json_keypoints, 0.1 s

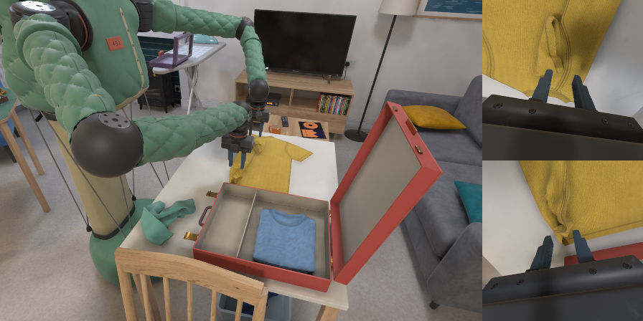R 625 -110 76, -1 -1 -100, 100 -3 -1, 35. L 645 171 65, -1 1 -100, -100 -2 1, 35. Base. Camera 815 -924 668, -17 81 -57, 97 23 3
{"right": {"points": [626.7, -107.9, 196.2, 597.8, -108.6, 76.5, 653.2, -110.5, 76.0]}, "left": {"points": [646.3, 170.5, 185.3, 617.5, 170.7, 65.6, 672.8, 172.0, 65.1]}, "base": [0.0, 0.0, 0.000]}

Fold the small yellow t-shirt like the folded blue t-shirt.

{"right": {"points": [623.0, -108.9, 195.2, 595.3, -109.3, 75.3, 650.7, -109.9, 75.2]}, "left": {"points": [642.3, 171.8, 184.9, 614.8, 171.8, 64.9, 670.0, 171.4, 64.9]}, "base": [-0.2, -0.1, 0.000]}
